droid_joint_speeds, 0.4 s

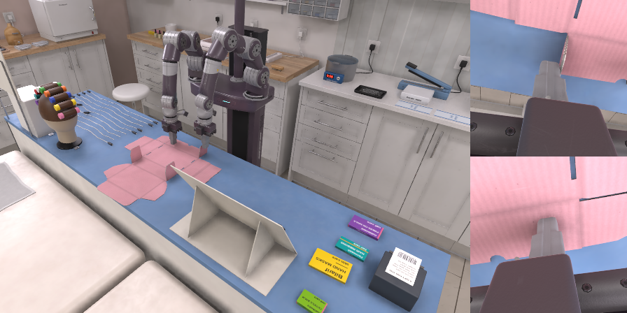R joints -18 37 29 98 -1 17 18, 406 -80 15, -1 -1 -100, 1 -100 1, 0. L joints -9 26 29 105 2 21 8, 403 132 70, 0 -1 -100, 1 -100 1, 0. Torso joints 705. Base. Camera 1353 941 860, -68 -46 -57, -57 82 2

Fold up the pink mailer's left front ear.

[0.02, -0.06, -0.01, 0.04, 0.00, 0.02, -0.02, 1.00, -0.10, 0.13, 0.35, -0.33, 1.23, -0.12, -1.07, 1.00, 0.001, 0.000, 0.000, 0.000]
